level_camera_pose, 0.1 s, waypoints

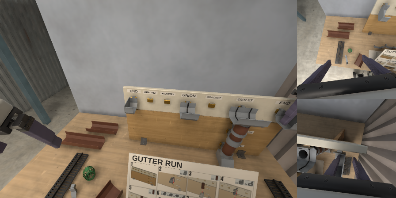R 598 350 367, -3 100 2, 99 3 -14, 51. L -312 270 198, -3 94 34, 99 0 11, 128. Base. Camera 662, 0 54 84, 100 0 0
R650588342497600502599503486051 L422568300497594534599500511128 B500500500

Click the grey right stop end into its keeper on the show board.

R650593342501600501599499485052 L423567300496594534599500511128
